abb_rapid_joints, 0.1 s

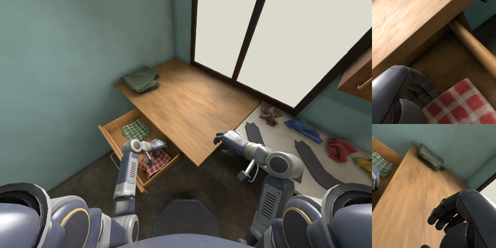R joints 12 -11 7 138 43 -86 -40, 361 -148 923, 28 19 -94, 77 54 34, 31, tips 15 24 124, 21 70 125, 4 70 125, -13 70 121, -28 72 109. L joints 10 3 -2 87 31 -68 -60, 443 161 681, 0 0 -100, -71 71 0, 42, tips 15 -19 124, 21 -75 125, 4 -76 125, -13 -75 121, -28 -77 109. Torso joints 554. Base. Head 0 52. Camera 107 0 1408, 62 0 -79, 0 -100 0
T_ROB_R: MoveAbsJ [12.2,-10.5,6.9,137.7,43.5,-86.0,-39.6], vmax, fine, tool0;
T_ROB_R: g_MoveTo 31.4;
T_ROB_R: Set_thumb [14.9,23.7,124.4];
T_ROB_R: Set_index [21.2,70.2,125.4];
T_ROB_R: Set_middle [3.7,70.0,125.4];
T_ROB_R: Set_ring [-12.6,70.5,121.4];
T_ROB_R: Set_little [-27.7,72.4,108.8];
T_ROB_L: MoveAbsJ [10.2,2.6,-2.3,86.5,31.2,-67.8,-59.6], vmax, fine, tool0;
T_ROB_L: g_MoveTo 41.9;
T_ROB_L: Set_thumb [15.4,-18.6,124.1];
T_ROB_L: Set_index [21.1,-75.2,125.0];
T_ROB_L: Set_middle [4.0,-75.8,124.7];
T_ROB_L: Set_ring [-12.9,-75.1,121.1];
T_ROB_L: Set_little [-27.7,-77.4,109.3];
Set_torso [553.6];
Set_base [0.0,0.0,0.0];
Set_head [0.1,51.9];

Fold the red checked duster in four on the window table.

T_ROB_R: g_MoveTo 32.1;
T_ROB_R: Set_thumb [15.0,22.9,124.5];
T_ROB_R: Set_index [21.3,70.4,125.5];
T_ROB_R: Set_middle [3.7,70.2,125.5];
T_ROB_R: Set_ring [-12.6,70.1,121.5];
T_ROB_L: MoveAbsJ [10.1,3.8,-2.4,87.9,30.8,-69.9,-58.1], vmax, fine, tool0;
T_ROB_L: g_MoveTo 41.8;
T_ROB_L: Set_thumb [15.4,-18.1,124.1];
T_ROB_L: Set_index [21.0,-75.4,125.4];
T_ROB_L: Set_middle [3.7,-76.1,124.9];
T_ROB_L: Set_ring [-13.0,-74.5,121.8];
T_ROB_L: Set_little [-27.9,-77.2,109.0];
